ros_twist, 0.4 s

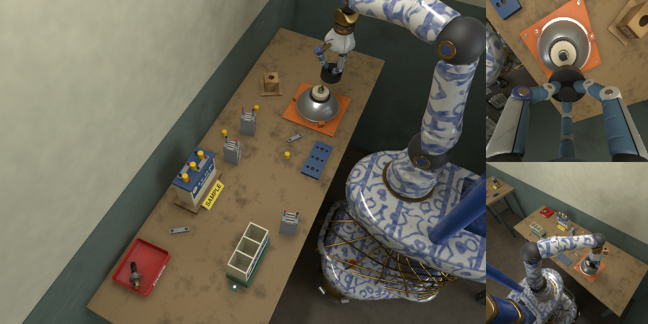R 407 -190 172, 1 -1 -100, 55 -84 1, 23, tips 0 -19 145, 17 10 145, -17 10 146. Base. Camera 253 745 1043, 25 -47 -85, -90 -44 -2

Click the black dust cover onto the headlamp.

twist: {linear: {x: 0.027, y: 0.092, z: -0.004}, angular: {x: 0.01, y: 0.00, z: -0.01}}
gripper: {position: 0.008}
thumb: {thumb_x: 0.000, thumb_y: 0.000, thumb_z: 0.000}
index: {index_x: 0.000, index_y: 0.000, index_z: 0.000}
middle: {middle_x: 0.000, middle_y: 0.000, middle_z: 0.000}
cmd_vel: {linear: {x: 0.000, y: 0.000}, angular: {z: 0.000}}
